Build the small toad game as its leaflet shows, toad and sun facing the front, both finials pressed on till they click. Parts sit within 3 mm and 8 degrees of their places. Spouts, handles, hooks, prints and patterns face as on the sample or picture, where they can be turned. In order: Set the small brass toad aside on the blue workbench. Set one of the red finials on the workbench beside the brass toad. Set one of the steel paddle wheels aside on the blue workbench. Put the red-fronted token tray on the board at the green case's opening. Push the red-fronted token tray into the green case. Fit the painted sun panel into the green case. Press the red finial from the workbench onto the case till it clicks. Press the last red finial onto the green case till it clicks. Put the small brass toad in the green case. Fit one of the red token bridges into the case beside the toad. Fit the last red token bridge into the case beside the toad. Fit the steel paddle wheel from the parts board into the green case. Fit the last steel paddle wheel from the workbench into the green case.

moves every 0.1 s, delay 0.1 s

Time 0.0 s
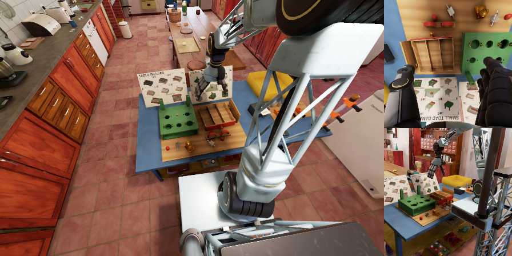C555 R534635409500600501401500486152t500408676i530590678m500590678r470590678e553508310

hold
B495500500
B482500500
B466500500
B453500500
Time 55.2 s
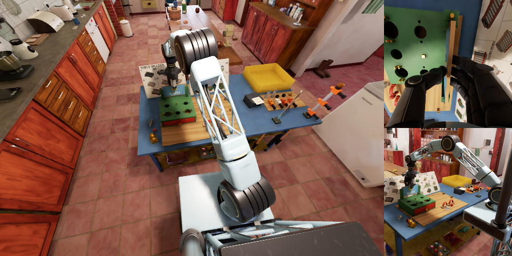C555 R469667464498600507479493598001t500487676i530512678m500511678r470511678e508554360

R500511501e497504502
Re499501500
R500502500
hold
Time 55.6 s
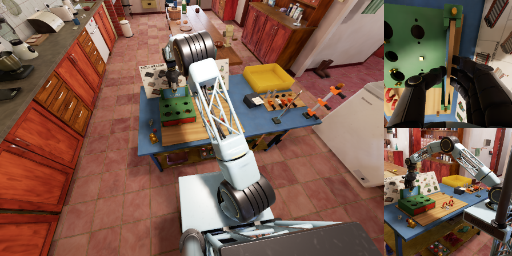C555 R469672465498600507479493598001t500487676i530512678m500511678r470511678e506556361

Rt500516493i500494498m500489496r500494498
Rt500507499i500507503m500501501r500505502
Rt500476508i500547508m500522505r500535508
Rt500444507i500591494m500555506r500580499
Rt500427500i500597479m500564502r500602479
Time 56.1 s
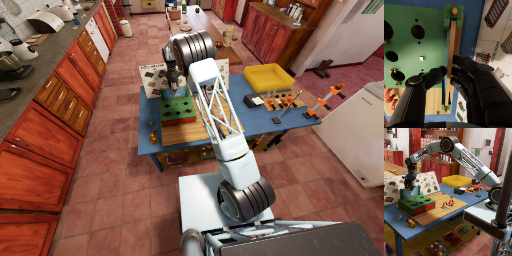C555 R469672465498600507479493598007t500485677i530523682m500516680r470519682e506555361

Rt500445496i500569472m500549497
Rt500466493m500534493r500540478
Rt500483495i500514489r500513489
Rt500489496m500511496r500506495
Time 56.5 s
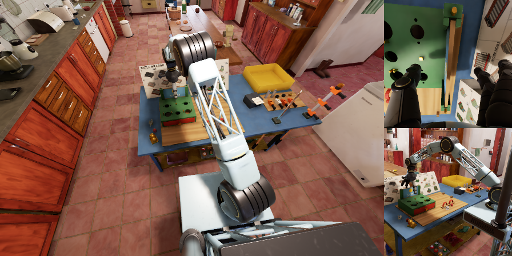C555 R469673465498600507479493598138t500418680i530619662m500580682r470618663e506556361

R500498500t500495497m500502498r500505496
R500491500500499501500t500501498m500496499
R500481499500497501500t500506499m500492500
R499468495500494500500t500509499m500490500
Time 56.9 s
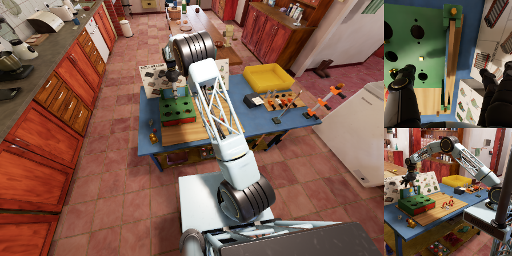C555 R469672465498600507479493598152t500410677i530624657m500588678r470622659e507555360

R494460487499491500500t500510500m500490500
R485466471499488500500t500509499m500490499
R479479456499485499500t500508500m500490500
R473494447499482499500t500506500m500489500
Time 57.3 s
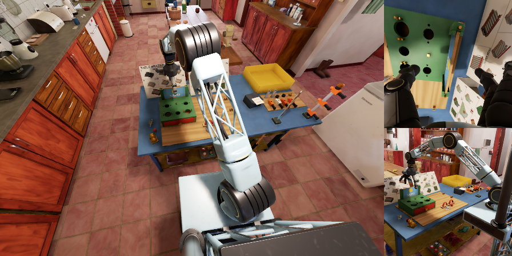C555 R466658459497600506468493594130t500422676i530624657m500575678r470622659e509547354

R472503445498481499500t500506500m500489500
R472509445498480499500t500507500m500488500
R472510445498479499500t500508499m500489500
R472510444498479499500t500508499m500489500
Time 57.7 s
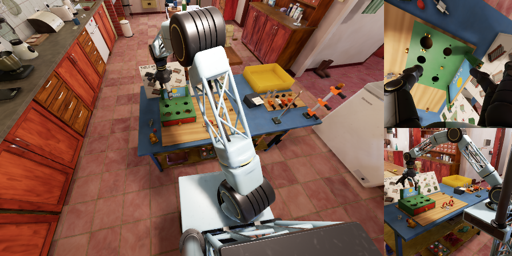C555 R455658437497600504444495583110t500429676i530624657m500562678r470622659e508537343

R473511445498479499500t500508500m500489500
R472511445499478499500t500508500m500488500
R472513445499478499500t500509500m500488500
R474519448499479499500t500510500m500488500
